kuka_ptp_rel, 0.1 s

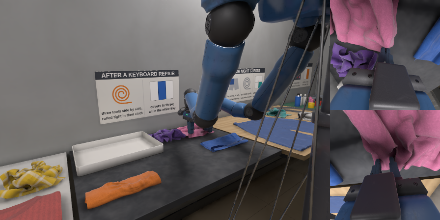R joints -1 25 79 0 -104 -93, 582 -210 14, 0 0 -100, 100 6 0, 26. L joints -28 30 76 0 -106 -62, 548 -33 47, 0 0 -100, -100 -1 0, 2. Torso joints 646. Base. Camera -250 604 388, 85 -49 -20, -51 -86 -4

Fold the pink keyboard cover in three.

R: PTP_REL {A1 -0.02, A2 -0.13, A3 0.21, A4 -0.04, A5 0.35, A6 0.02}
R: GRIP(20.2)
L: PTP_REL {A1 -0.01, A2 -0.02, A3 0.05, A4 0.00, A5 -0.02, A6 0.01}
L: GRIP(3.2)
